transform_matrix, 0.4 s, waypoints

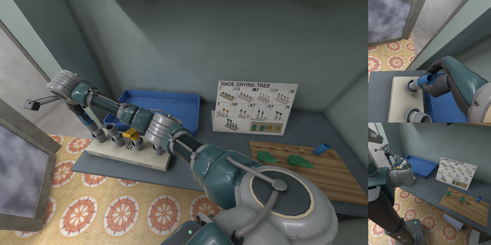R 714 60 1055, 1 1 -100, 98 18 1, 22, tips 16 27 124, 24 63 125, 6 65 124, -10 43 56, -22 41 51. Base. Head -37 48. Camera 115 -49 1476, 53 -40 -75, -60 -80 0
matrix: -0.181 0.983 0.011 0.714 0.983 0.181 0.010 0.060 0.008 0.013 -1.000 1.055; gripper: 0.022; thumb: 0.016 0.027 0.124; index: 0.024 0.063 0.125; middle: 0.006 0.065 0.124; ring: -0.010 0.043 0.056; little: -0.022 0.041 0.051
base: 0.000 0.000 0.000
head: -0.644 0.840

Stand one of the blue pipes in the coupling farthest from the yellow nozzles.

matrix: -0.179 0.984 0.004 0.713 0.984 0.179 0.006 0.059 0.005 0.005 -1.000 1.048; gripper: 0.010; thumb: 0.016 0.026 0.124; index: 0.024 0.064 0.125; ring: -0.011 0.042 0.056; little: -0.021 0.041 0.051
